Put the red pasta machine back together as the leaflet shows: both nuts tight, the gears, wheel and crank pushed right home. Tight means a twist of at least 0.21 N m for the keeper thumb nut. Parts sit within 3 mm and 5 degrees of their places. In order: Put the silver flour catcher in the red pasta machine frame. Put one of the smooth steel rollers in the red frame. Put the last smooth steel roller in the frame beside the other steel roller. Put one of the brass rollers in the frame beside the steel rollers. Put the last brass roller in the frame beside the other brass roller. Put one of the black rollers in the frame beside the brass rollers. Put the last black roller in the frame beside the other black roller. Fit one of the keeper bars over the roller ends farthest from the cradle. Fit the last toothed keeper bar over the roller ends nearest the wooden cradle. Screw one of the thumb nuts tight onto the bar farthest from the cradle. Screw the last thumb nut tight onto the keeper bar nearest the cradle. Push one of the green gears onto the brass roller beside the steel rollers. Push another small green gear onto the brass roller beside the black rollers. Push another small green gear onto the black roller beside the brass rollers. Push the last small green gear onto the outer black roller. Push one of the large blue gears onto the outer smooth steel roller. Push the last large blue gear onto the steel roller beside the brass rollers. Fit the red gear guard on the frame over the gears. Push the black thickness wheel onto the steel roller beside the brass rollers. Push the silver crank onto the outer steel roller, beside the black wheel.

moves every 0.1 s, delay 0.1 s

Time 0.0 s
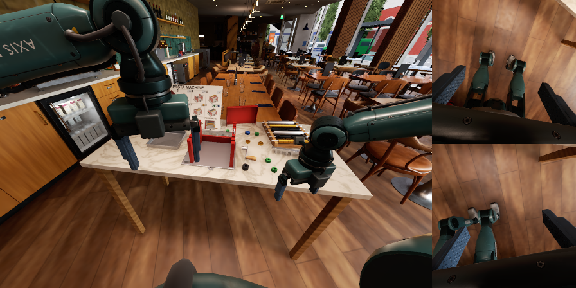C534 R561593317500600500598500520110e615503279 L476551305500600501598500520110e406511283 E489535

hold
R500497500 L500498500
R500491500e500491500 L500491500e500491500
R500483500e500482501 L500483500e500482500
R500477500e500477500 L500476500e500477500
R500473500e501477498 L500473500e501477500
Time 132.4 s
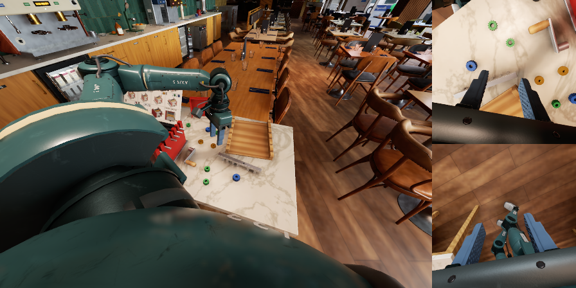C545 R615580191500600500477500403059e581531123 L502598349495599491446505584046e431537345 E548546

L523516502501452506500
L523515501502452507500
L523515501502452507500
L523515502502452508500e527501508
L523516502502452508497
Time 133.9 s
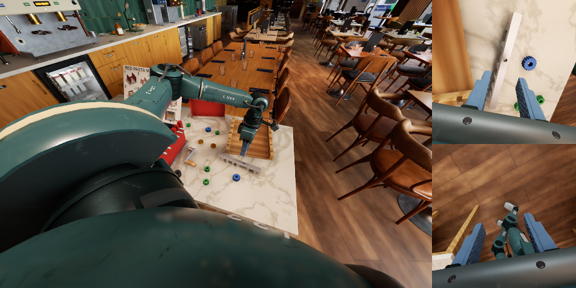C545 R615580191500600500477500403059e581531123 L531619351490598481457479412038e465543354 E548546

hold
L502508498
L504516495500501500497
L505522493500502500500e508506499
L504523493e508507499
L502523495e506508499
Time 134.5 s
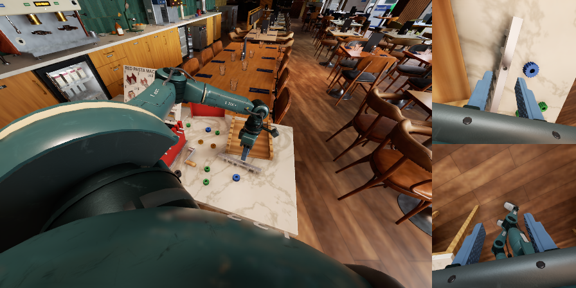C545 R615580191500600500477500403059e581531123 L533626349490598481456479413035e468546354 E548546

L500521496500500500497e504508499
L499517497
L499515497
L499509498
hold
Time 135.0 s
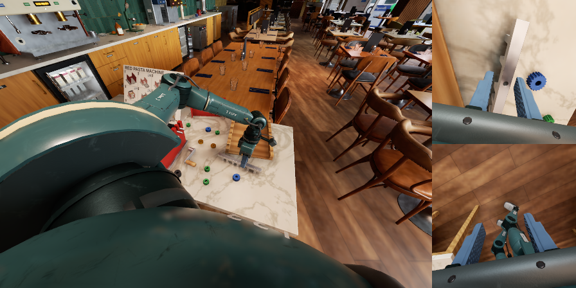C545 R615580191500600500477500403059e581531123 L533635347490598481456479413032e470550353 E548546

L500500500
hold
L500500500500500500468
hold
hold
hold
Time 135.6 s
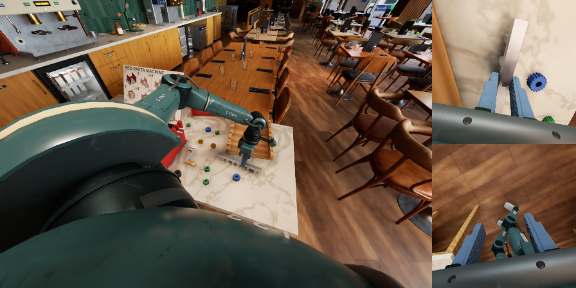C545 R615580191500600500477500403059e581531123 L533635347490598481455479413018e470550353 E548546

L500498500
L500489501
L499478502500501499500
L491471504501505499500
L479470505501510498500
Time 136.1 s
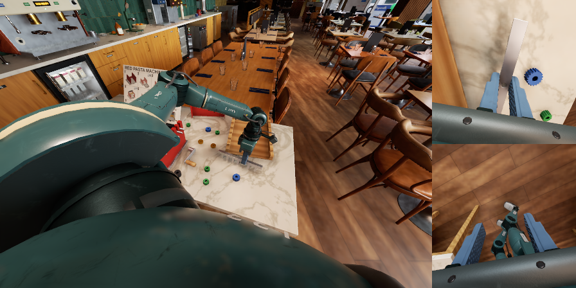C545 R615580191500600500477500403059e581531123 L532629347491598482454480414016e469548353 E548546

L463472507500517497500
L451475508500522496500
L445476507501524495500
L444477507501525495500
L445477507501525496500
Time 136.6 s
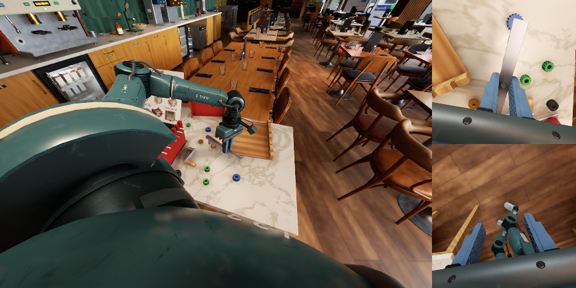C545 R615580191500600500477500403059e581531123 L509615351493599487425486436016e445541351 E548546

L445477508501525497500
L445477508501525497500
L445477507501525497500
L445477507501525497500
L445477507502525497500e461503457
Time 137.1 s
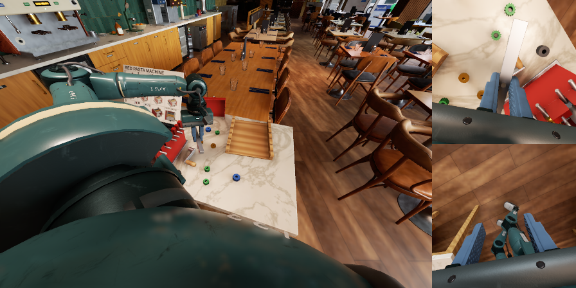C545 R615580191500600500477500403059e581531123 L480603356495600493403493477016e416538334 E548546

L445477508502526498500e465506457
L446478507502525498500e472507459
L449480507502523498500e478506462
L455484506502521498500
L471495504502514499500
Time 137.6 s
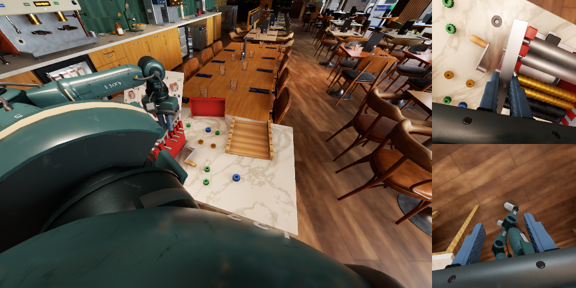C545 R615581191500600500477500403059e581531123 L451592360497600498402498521016e398542312 E548546

L487506502501506500500
L497507501500502501500
hold
hold
hold
L502500500501500499500
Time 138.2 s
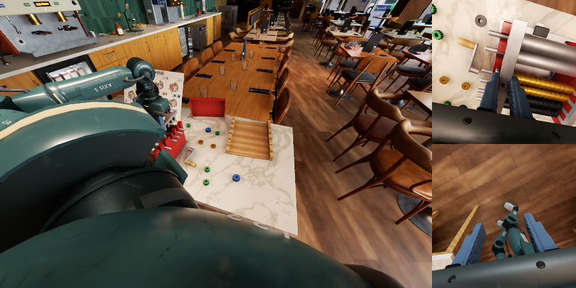C545 R615581191500600500477500403059e581531123 L445593360497600499405497530016e396542306 E548546

L504501500501501498500
L505501500501501498500
L506501500501500498500
L504503500
L502504500
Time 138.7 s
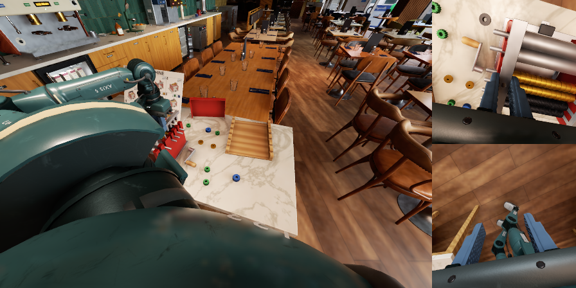C545 R615581191500600500477500403059e581531123 L448594360500600501405500531016e396542306 E548546

L500505500
L500505500
L500505500
L500505500
L500505500
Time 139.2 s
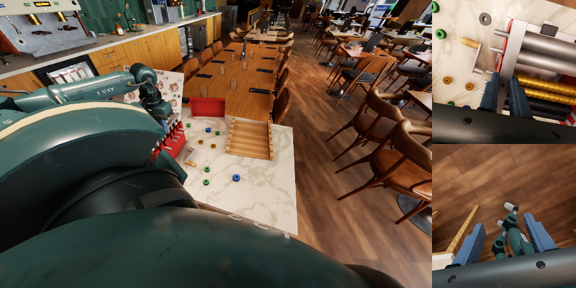C545 R615581191500600500477500403059e581531123 L448597360500600501405500531016e396542306 E548546

L500505500500500498500
L500505501499500497500
L499506501499500497500
L499507501500500497500
L499506502
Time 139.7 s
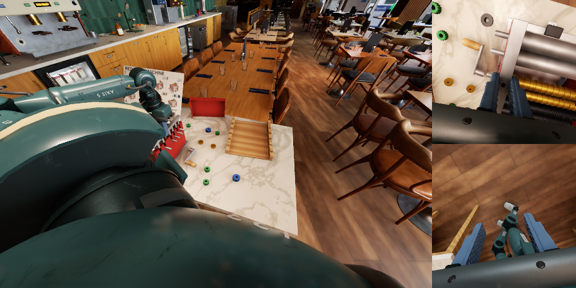C545 R615581191500600500477500403059e581531123 L448599360504600499405504531016e395542306 E548546

L498505502e501504501
L498506502500500501500
L499506502501500502500
L499506502502500503500
L499507502502500504500
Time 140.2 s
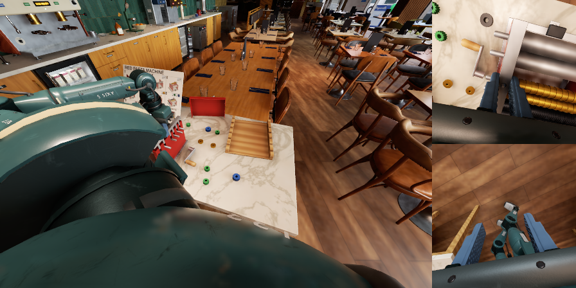C545 R615580191500600500477500403059e581531124 L448601360504600499405504531016e395542306 E548546

L500500501499500499500
hold
hold
hold
hold
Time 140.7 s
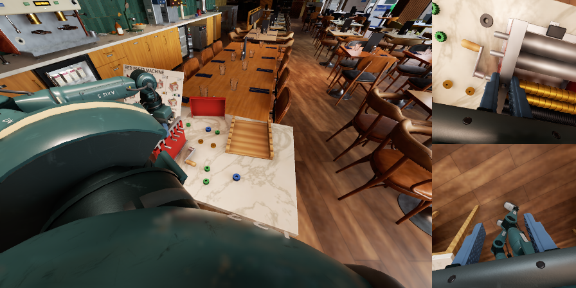C545 R615580191500600500477500403059e581531124 L448601360504600498405504531016e395541306 E548546

L500499501501500500500
L500500501
L500501501
L500502501
L500502501
L500503501
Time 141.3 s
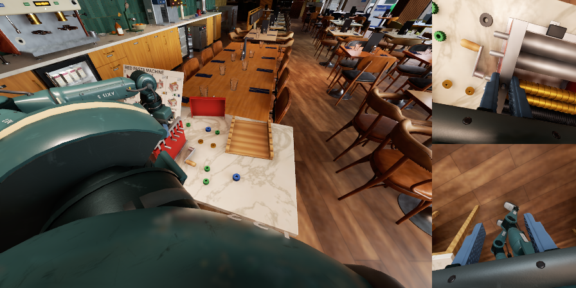C545 R615580191500600500477500403059e581531123 L448602360504600499405504531016e395541306 E548546

L500503501
hold
L500501501
L500501501
L500502501
